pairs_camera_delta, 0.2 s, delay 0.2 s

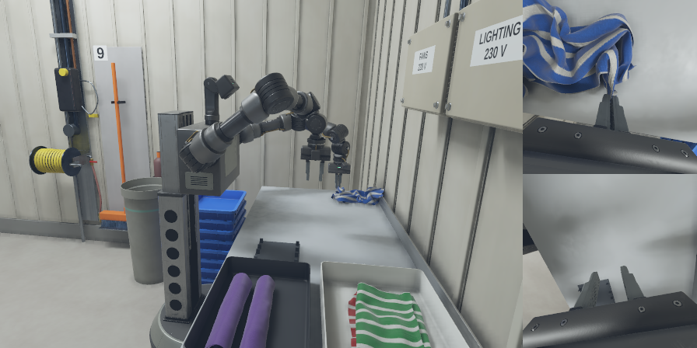R 205 13 1296, -2 97 25, 99 6 -15, 38. L 406 63 1776, -2 97 25, -99 -5 14, 3. Base. Camera 558, 1 -97 -25

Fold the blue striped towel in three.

R: position x=+0 y=+0 z=+0 | L: position x=-40 y=-50 z=-16 rotation rx=+0.1 ry=+0.0 rz=+0.1 grip=+2 | base forward=+0 left=+0 turn_left=+0.0
